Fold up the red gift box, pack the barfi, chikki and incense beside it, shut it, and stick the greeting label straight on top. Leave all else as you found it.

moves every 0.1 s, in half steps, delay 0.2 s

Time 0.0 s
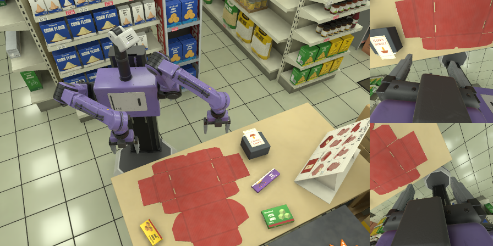C550 R423775447500600500400500497094e355728496 L529782480501600500400501497094e460712526

hold
R500496500 L500496500
R500488500e500488500 L500486500e500488500
R500474500e500474500 L500474500e500474500
R500458500e500458500 L500458500e500458500
R498446501e501450502 L500446500e501450502
R498438501e503446503 L500438500e501446504
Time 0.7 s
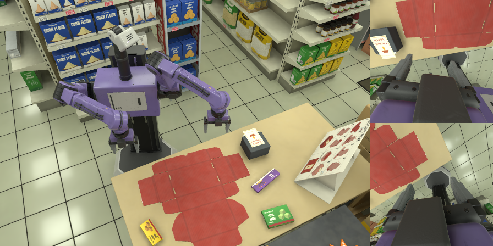C550 R423772447500600500400500497094e356725496 L529779480500600500400500497094e460708526

R500440500e502446501 L500440500e501448502
R501444502e502448499 L501444502e498448501
R500448500e500448500 L501448502e498448501
R500448500e500448500 L498448501e500448500
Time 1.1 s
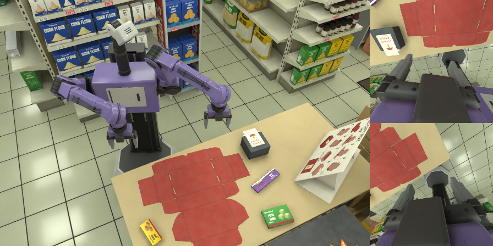C550 R423762447500600500400500497094e356715497 L529769480501600500400501497094e460699526

R500448500e500448500 L498448501e501448502
R500446500e500448500 L498448501e500448500
R500448500e500448500 L500448500e500448500
R500448500e500448500 L500448500e500448500
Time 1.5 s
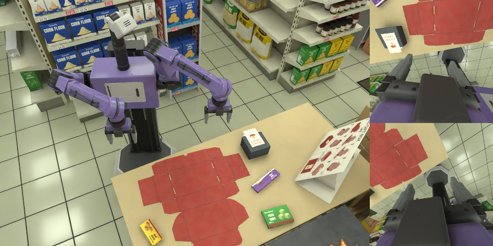C550 R423754447500600500400500497094e356709497 L529761480500600500400500497094e460692526

R500450500e500448500 L500450500e500448500
R500450500e500448500 L500450500e500448500
R500450500e500448500 L500450500e500448500
R500450500e498448501 L500448500e500448500
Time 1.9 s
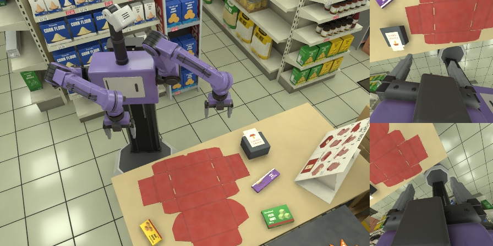C550 R423745447500600500400500497094e356700497 L529752480501600500400501497094e460683526

R500452500e498450499 L500452500e499448498
R498460501e495450497 L500460500e499450496
R498472501e495464497 L500474500e499464496
L500486500
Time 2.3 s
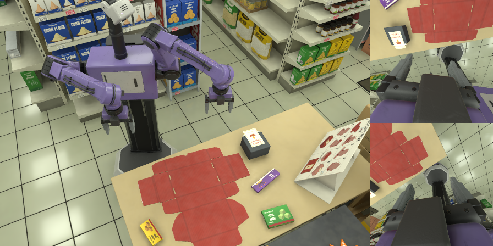C550 R423735447500600500400500497094e356689496 L529742480500600500400500497094e460672526

R500496500
hold
hold
hold
hold
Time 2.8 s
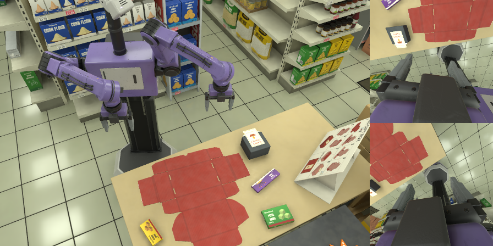C550 R423733447500600500400500497094e355686496 L529740480500600500400500497094e460670526

B500500502
B500500507
B499500513
B499500519
B499500525
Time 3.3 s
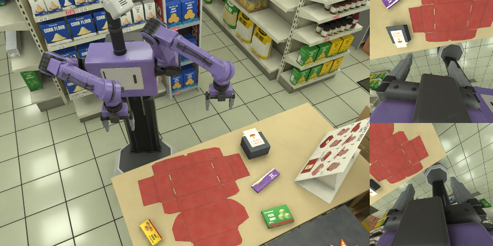C550 R424733447500600500400500496094e356686496 L529740481501600500400501496094e460670526

R502498501 B499500531
L501500502 B499500536
B498500541
B498500546
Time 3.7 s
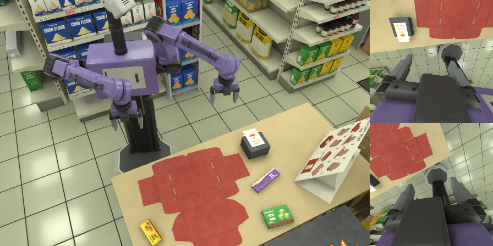C550 R434733449500600500401500488094e361686493 L536740491501600500401501488094e463670530

B498500551
R501500504 L501498504 B498500556
R502500501 B497500560
B497500565
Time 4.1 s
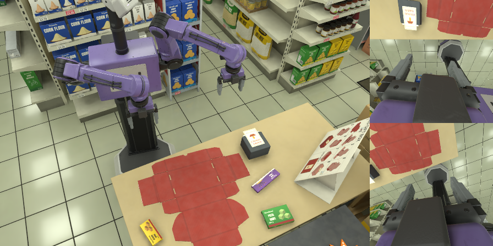C550 R450733454500600500403500475094e372686487 L545740510501600500403501475094e467670538

L501500502 B497500569
B497500572
L501500502 B497500575
B497500578
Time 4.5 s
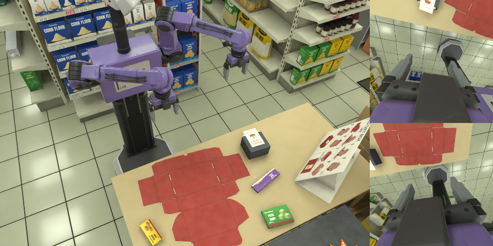C550 R472733465500600500410500456094e388686483 L554740539500600500410500457094e472670550

B497500581
B497500584
B496500586
B496500587
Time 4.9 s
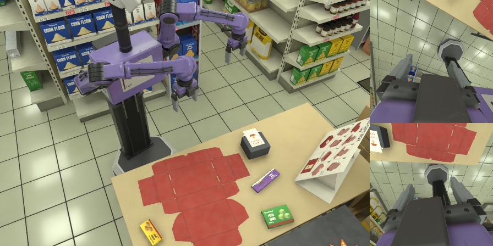C550 R496733486500600500424500435094e413686481 L557740578500600500424500435094e475670570

B496500588
B497500589
B496500589
R500500500 B496500589
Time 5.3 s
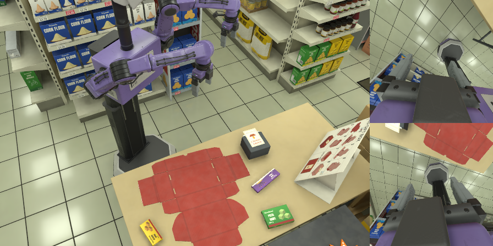C550 R513733508500600500441500419094e430686484 L551740612500600500441500419094e473670583

B496500589
B497500589
B496500587
B496500585
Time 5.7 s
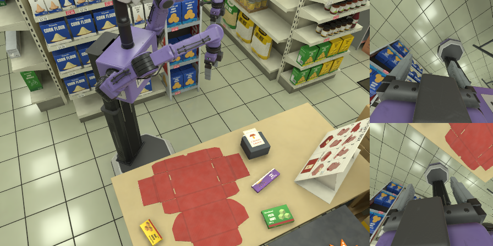C550 R525733538500600500464500407094e451686493 L535740648500600500464500407094e467670600

B496500583
B497500581
B497500578
B497500575
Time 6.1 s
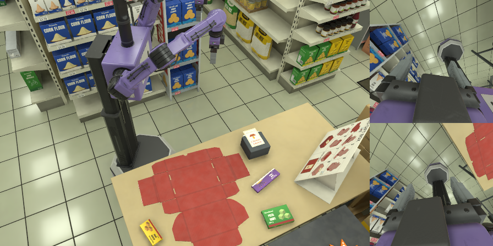C550 R529733568500600500488500401094e468686507 L511740677500600500488500401094e457670614

B497500572
B497500568
B497500563
B497500559
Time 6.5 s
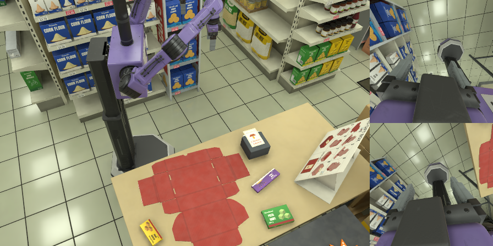C550 R525733597500600500512500401094e482686526 L482740699500600500512500401094e443670626

B497500555
L501500498 B498500550
R499500498 B498500544
B498500539
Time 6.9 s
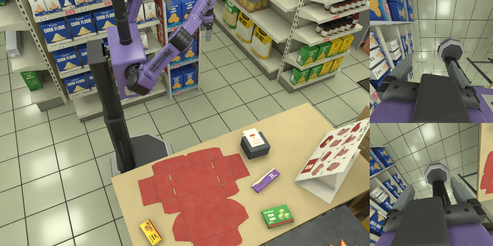C550 R520733614500600500526500404094e487686536 L462740709500600500526500403094e436670631

R501500496 B498500534
B499500528
L502498499 B499500522
B499500516
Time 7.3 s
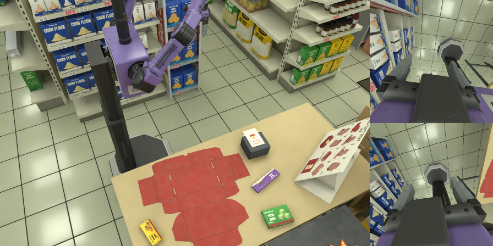C550 R513733627500600500538500407094e491686547 L445740715500600500537500407094e427670634

L504500499 B500500511
R501500498
B501500499
B502500492
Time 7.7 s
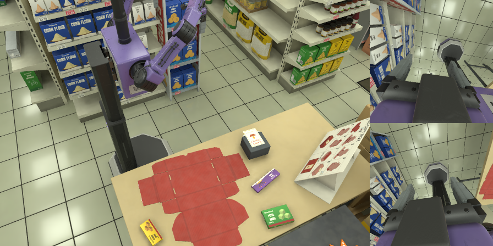C550 R511733631500600500541500409094e492686550 L440740716500600500541500409094e425670635

B504500484
B507500477
R504500499 L504498499 B509500471
B511500464
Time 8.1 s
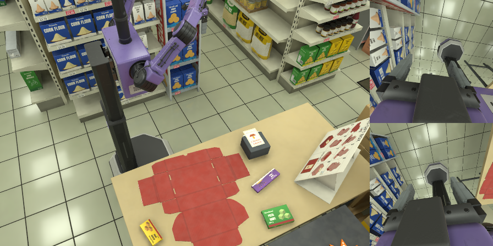C550 R514733628500600500538500408094e492686548 L445740716500600500538500408094e427670635

R504500499 L504500499 B513499458
R501500498 B515499452
L501500498 B517499447
B518499442
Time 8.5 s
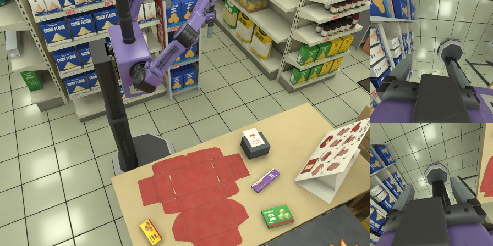C550 R524733618500600500528500404094e493686541 L465740712500600500528500404094e437670634

R501500498 L503500497 B520499437
B521499433
B523498428
B524498423
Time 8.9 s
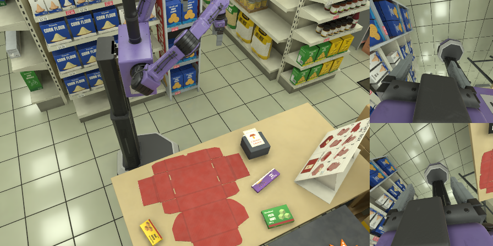C550 R539733596500600500509500400094e494686526 L500740700500600500509500400094e458670628

L501498498 B525498421
B526498419
B527498416
B528498414
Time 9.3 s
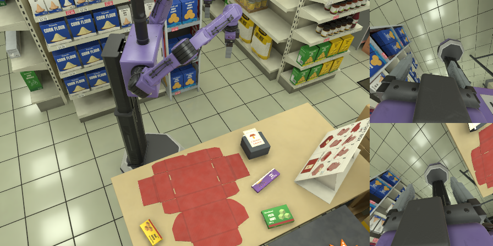C550 R550733568500600500486500401094e490686510 L536740677500600500486500401094e479670618

R499500496 B528497413
B528497412
B527497413
B527497415
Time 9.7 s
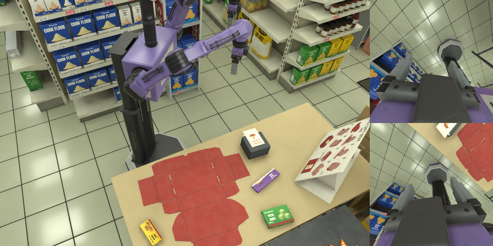C550 R555733538500600500464500407094e485686497 L566740648500600500464500407094e494670605

B528497415
B528497417
R500500500 B526498419
B525498421
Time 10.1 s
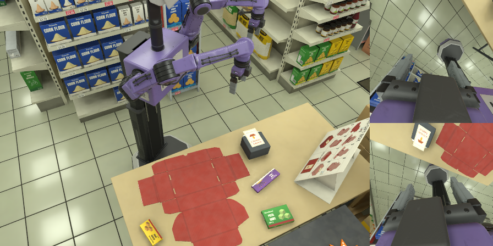C550 R551733500500600500439500421094e470686479 L593740603500600500439500421094e514670579

B525498423
B524498426
B522498430
B520498434
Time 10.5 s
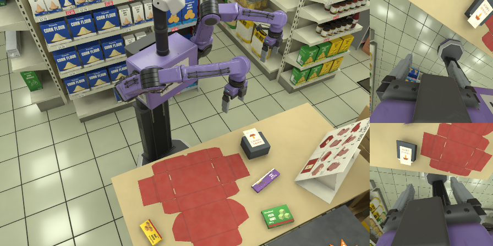C550 R542733475500600500424500435094e460686471 L604740567500600500424500435094e520670562

B519498439
B518498445
B516498451
R501500502 L499500502 B514498456
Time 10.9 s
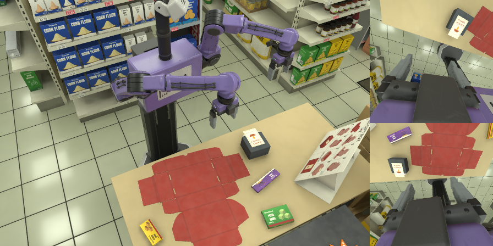C550 R529733453500600500413500450094e447686465 L607740531500600500413501450094e524670542

B512499462
R501498504 B510499468
L501498504 B508499474
B506499479
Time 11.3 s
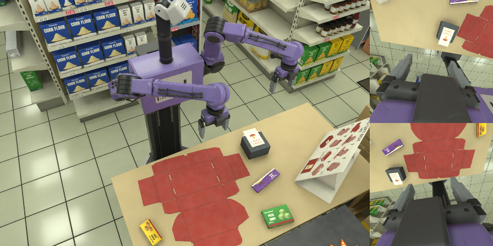C550 R518733440500600500408500461094e438686462 L605740509500600500408501461094e525670528

L501500504 B504499486
R502500501 L501500504
hold
hold
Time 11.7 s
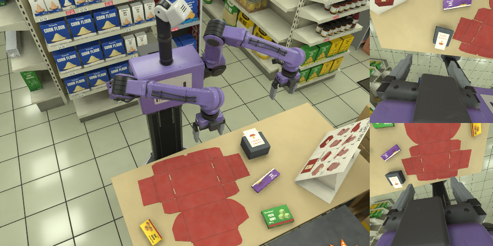C550 R514733435500600500406500466094e434686461 L604740499501600500406501466094e524670522

hold
hold
hold
B500500500
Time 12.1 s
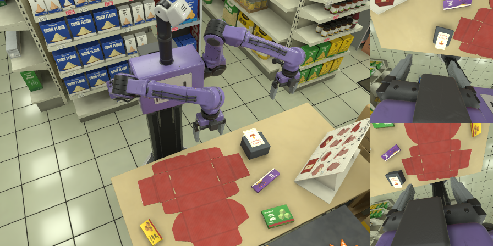C550 R514733436500600500406500466094e435686461 L604740500500600500406500466094e524670522

R500504500
R500512500498498501500
R499526496497494503500e501498502
R496540493493492506500e504496505
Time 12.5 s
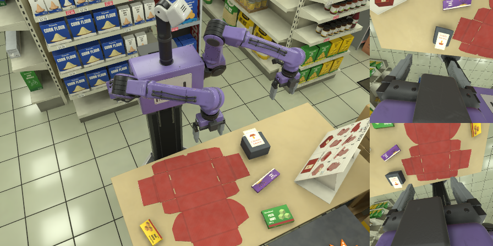C550 R514733436500600500406500466094e434686461 L604740500500600500406500466094e524670522

R493556491493490506500e504496507
R488570489492488508500e504496505
R484584488492486508500e502496506
R477594484490484509500e502494508
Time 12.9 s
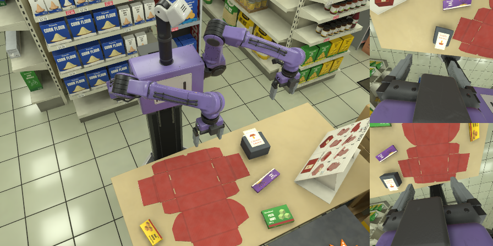C550 R513741434497600497408496462094e435686462 L604740500500600500406500466094e524670522

R467604478490484509500e502496506
R458610468485488506500e497496505
R449610452480494504500e494496500
R445602430470502498500e486498496
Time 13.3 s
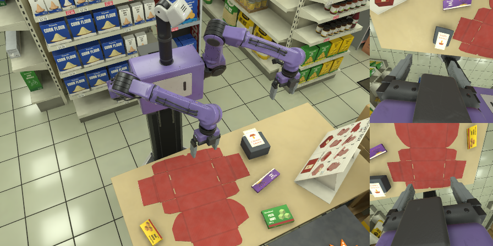C550 R509757431492599490412488454094e436685463 L604740500500600500406500466094e524670522

R450586410461508488500e478502488
R462570401454512478500e470508482
R477552405453510467500e462510477
R493542417459506460500e459514474
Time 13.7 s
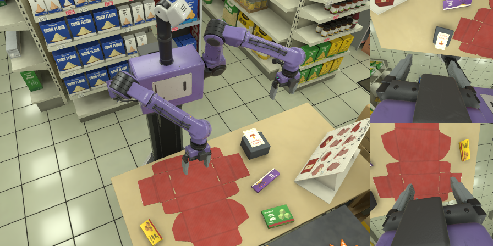C550 R500775419494596473411482458094e434685462 L604740500500600500406500466094e524670522

R507536438468502453500e457516473
R519536464479496448500
R525538493491490444500
R529538521503484443500e451520474
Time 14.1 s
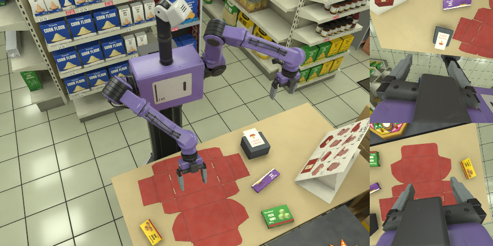C550 R499783405514587452407495464094e427688458 L604740500500600500406500466094e524670522

R532536547515480444500e449524475
R532530570527478447500e449526475
R529526587536476450500e447530475
R523522602542476457500e446532478
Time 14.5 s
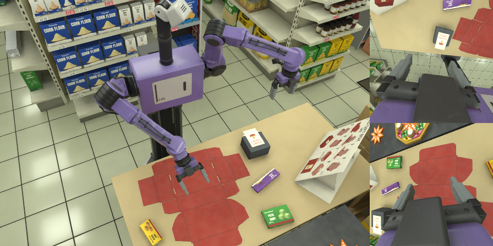C550 R504789409545578456414526456094e420691453 L604740500500600500406500466094e524670522

R509522612548474466500e448534479
R493524621552472477500
R473528626553472487500e445536482
R457532627554472499500e446538484
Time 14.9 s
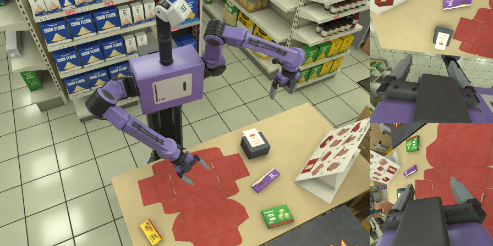C550 R507793426568572484430556456094e411696449 L604740500500600500406500466094e524670522

R441536623551474511500e447538488
R424542615547476520500e450536491
R410546602539478528500e453536495
R402548588533480534500e453536497
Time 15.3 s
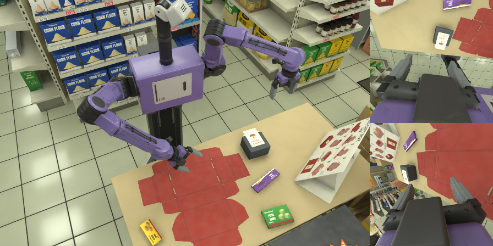C550 R498800451566572520436569466094e400704446 L604740500500600500406500466094e524670522

R398550573526484540500e456534498
R395552557517490545500e458534499
R397550541509494545500e461534501
R401550526500496546500e465530502
